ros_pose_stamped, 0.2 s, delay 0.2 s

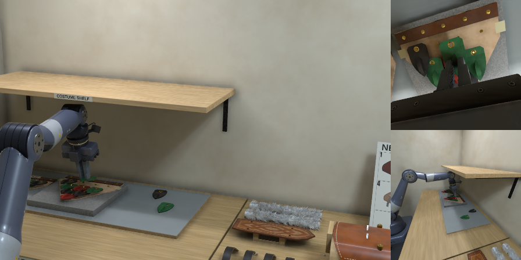R 653 79 87, 24 0 -97, 2 -100 1, 10. Base. Camera -804 -773 684, 92 30 -25, 31 -95 3
pose: {position: {x: 0.6528, y: 0.0792, z: 0.0865}, orientation: {x: 0.992, y: 0.012, z: 0.122, w: 0.003}}
gripper: {position: 0.0098}
base: {forward: 0.0000, left: 0.0000, turn_left: 0.000}

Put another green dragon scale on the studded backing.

pose: {position: {x: 0.6640, y: 0.1133, z: 0.0781}, orientation: {x: 0.994, y: -0.001, z: 0.105, w: -0.001}}
gripper: {position: 0.0000}
